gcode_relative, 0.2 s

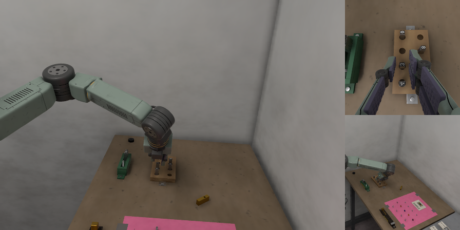R 649 371 863, -10 61 -78, 99 16 0, 24. Base. Camera 823 -473 1355, -15 92 -36, 98 19 7

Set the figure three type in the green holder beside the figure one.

G91 G1 X-0.2 Y0.1 Z-9.0
